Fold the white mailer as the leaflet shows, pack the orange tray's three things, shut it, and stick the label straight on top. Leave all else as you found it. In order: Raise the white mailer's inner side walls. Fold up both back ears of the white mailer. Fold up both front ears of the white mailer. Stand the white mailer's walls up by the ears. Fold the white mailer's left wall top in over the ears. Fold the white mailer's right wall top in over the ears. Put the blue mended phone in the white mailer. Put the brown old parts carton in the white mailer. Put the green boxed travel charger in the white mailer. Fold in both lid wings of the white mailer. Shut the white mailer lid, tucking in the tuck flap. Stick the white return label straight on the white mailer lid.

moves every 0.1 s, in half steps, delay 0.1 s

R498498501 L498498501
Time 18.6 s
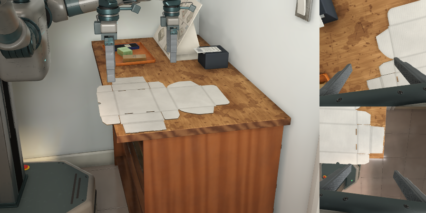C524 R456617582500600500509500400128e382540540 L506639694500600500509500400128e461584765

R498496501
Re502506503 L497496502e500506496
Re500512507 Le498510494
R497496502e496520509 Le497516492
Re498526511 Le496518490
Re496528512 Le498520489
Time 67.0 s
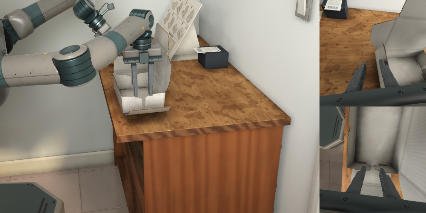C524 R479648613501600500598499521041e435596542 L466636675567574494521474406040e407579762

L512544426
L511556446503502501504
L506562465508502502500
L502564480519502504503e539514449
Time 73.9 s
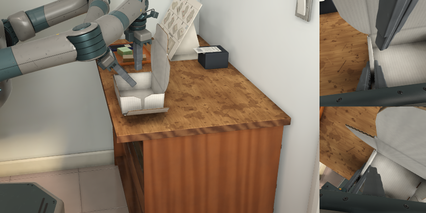C524 R473639656501598520550517415000e438586564 L468659667563576514521500402009e424584739

R524486371508550497500e473494375
R523488369507548496500
R518488365509538487500
R516490362510524479510
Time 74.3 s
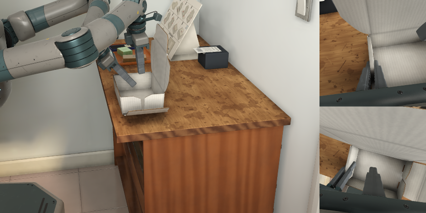C524 R478637636508597523526520405000e433585543 L468659667563576514521500402009e424584739

R513492357510516470507
R513492357512510466510e425524349
R512492355511508465500e415528352
R512492355511508465504e407536358
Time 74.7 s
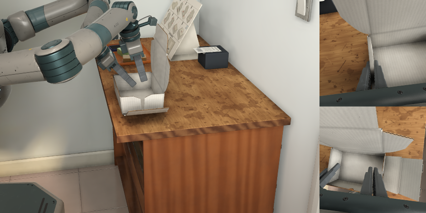C524 R480635613526593527520523405010e422589519 L467659667563576514521500402009e424584739

R513496357511508465500e402542368
R517506359509510466503
R520522364509510466500
R522540375510508467500
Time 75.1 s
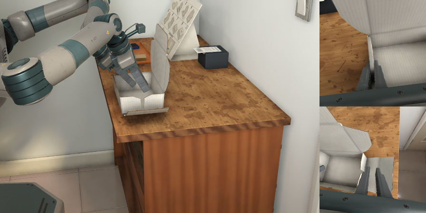C524 R483635590544584531520525405017e406596498 L467659666563576514521500402009e424584739

R520562397508506471500
R515578424506504480497
R508580457
R504568483501502494500
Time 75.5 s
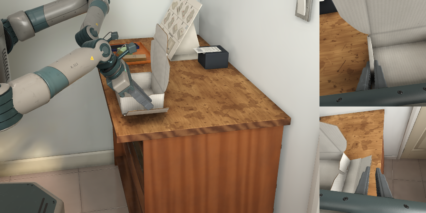C524 R486643575556576533520526406016e395605488 L467659666563576514521500402009e424584739

R496534519e507508503
R489498550499502498504
R483452575
R481422586500500500512
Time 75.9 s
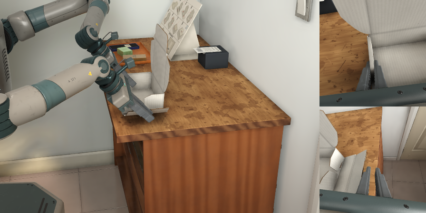C524 R486650577559574533520526405018e396607488 L467659666563576514521500402009e424584739

R478414599
R474424609500500500510 L498502501
R474450616e572458568
R475480620e573466574
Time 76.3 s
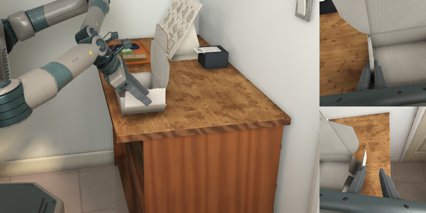C524 R483638592559574533520526405039e406600497 L467659667563576514521500402009e424584739

R475506610
R479526597500498500503
R482542573
R487556554498498501500
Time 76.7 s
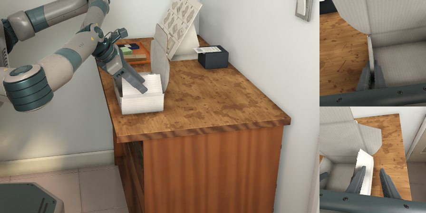C524 R479638608559574533520526405042e415598507 L467659667563576514521500402009e424584739

R491562534490500499500
R495564518481500496500
R497562507472500494500
R499558498468500494496
